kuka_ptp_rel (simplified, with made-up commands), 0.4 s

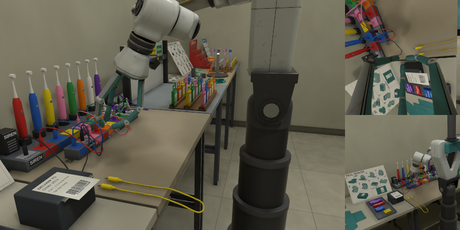R joints 79 13 -106 138 46 -103 -6, 388 78 166, 47 0 -89, -58 75 -31, 22, tips 0 -17 200, 15 9 200, -15 9 200. Torso joints 431. Base. Camera 45 644 391, 28 -91 -31, -96 -29 -1

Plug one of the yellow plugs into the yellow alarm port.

PTP_REL {A1 0.99, A2 -5.16, A3 -8.88, A4 0.33, A5 -4.95, A6 -0.43, A7 -7.41}
GRIP(22.5)
